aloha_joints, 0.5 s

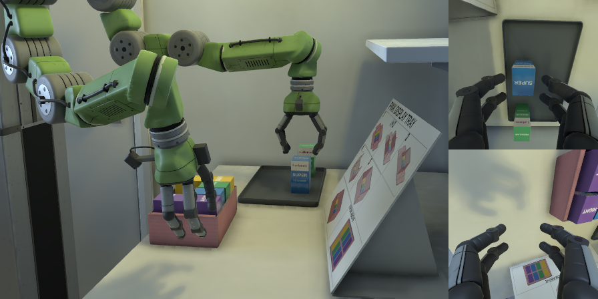R joints 35 -4 57 53 148 135 10, 490 -384 107, 15 27 -95, -2 96 27, 56, tips 19 -36 146, 18 36 147, -18 37 147, -18 -36 146. L joints -6 20 58 17 39 -117 44, 617 144 120, 0 0 -100, -100 1 0, 60, tips 18 38 147, 18 -38 147, -18 -38 146, -18 38 146. Torso joints 753. Base. Camera 745 -1184 405, -24 95 -21, 97 24 -2
[-0.096, 0.353, 1.009, 0.295, 0.684, -2.036, 0.769, 0.47, 0.018, 0.038, 0.147, 0.018, -0.038, 0.147, -0.018, -0.038, 0.146, -0.018, 0.038, 0.146, 0.603, -0.065, 0.991, 0.917, 2.587, 2.365, 0.174, 0.45, 0.019, -0.036, 0.146, 0.018, 0.036, 0.147, -0.018, 0.037, 0.147, -0.018, -0.036, 0.146, 0.753, 0.000, 0.000, 0.000]

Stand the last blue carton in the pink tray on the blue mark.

[-0.100, 0.352, 0.945, 0.317, 0.642, -1.963, 0.724, 0.47, 0.018, 0.037, 0.147, 0.018, -0.038, 0.147, -0.018, -0.038, 0.146, -0.018, 0.038, 0.146, 0.603, -0.070, 1.000, 0.897, 2.604, 2.337, 0.188, 0.44, 0.019, -0.036, 0.147, 0.018, 0.036, 0.147, -0.018, 0.037, 0.147, -0.018, -0.036, 0.147, 0.758, 0.000, 0.000, 0.000]
